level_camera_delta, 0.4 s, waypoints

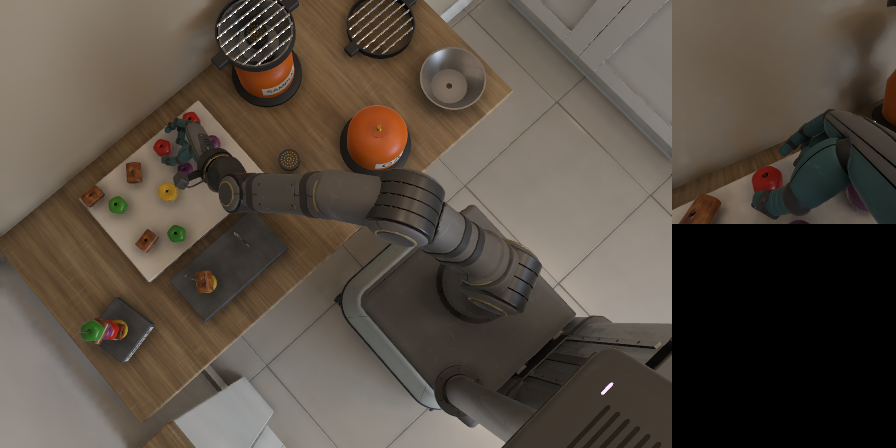R -305 1038 317, -81 58 4, 5 0 100, 29, tips 12 9 104, 12 66 105, 6 37 62. Base. Camera 1084, 0 99 16, 100 0 0

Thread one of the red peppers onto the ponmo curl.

R489521500500500500490t500506500i500492500m500500499 B500500500
